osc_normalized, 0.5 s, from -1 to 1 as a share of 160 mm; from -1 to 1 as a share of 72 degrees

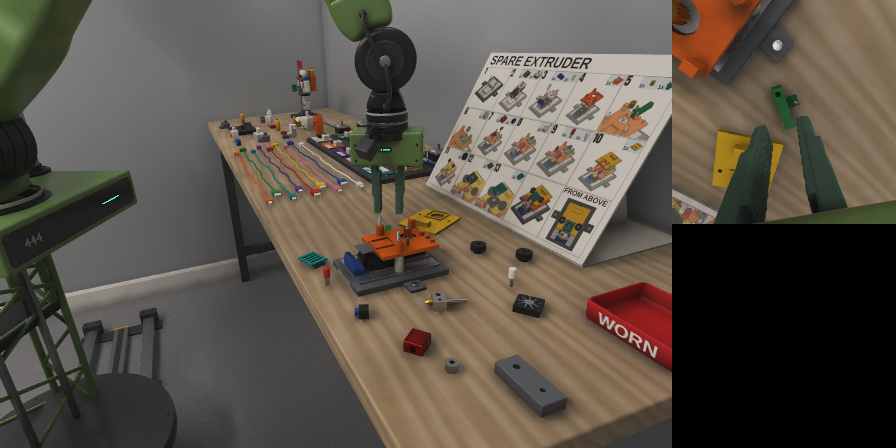R 777 57 40, 0 0 -100, -100 3 0, 24. Base. Camera 846 -644 317, -21 90 -38, 98 20 -7

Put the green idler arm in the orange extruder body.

[-0.014, 0.043, -0.121, -0.002, 0.001, 0.058, 0.54, 0.000, 0.000, 0.000]
